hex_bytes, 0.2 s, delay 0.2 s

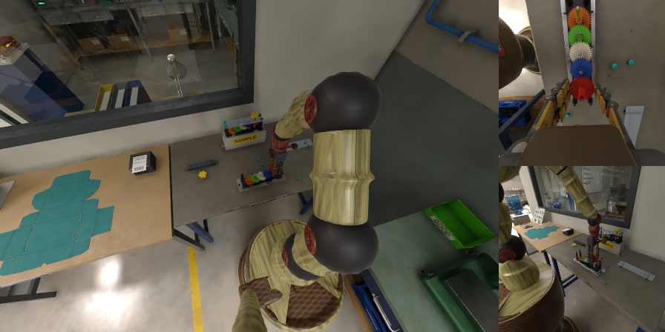R 140 784 491, 0 100 0, -27 1 96, 52. Base. Camera 891, 0 84 54, 100 0 0

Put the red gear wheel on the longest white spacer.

7F680A885800800800ACD800800800
